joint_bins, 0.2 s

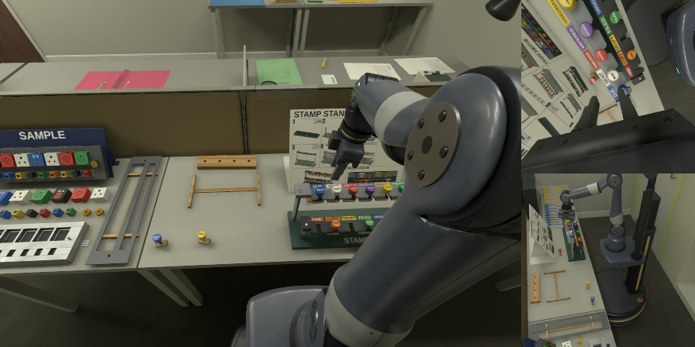R joints 14 13 96 5 71 -91, 413 -71 250, 1 9 -100, -97 26 1, 36. Torso joints 416. Head -3 50. Camera 17 149 717, 64 -3 -77, -5 -100 0

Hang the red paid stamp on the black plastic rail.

123 155 105 131 129 78 84 128 128 128
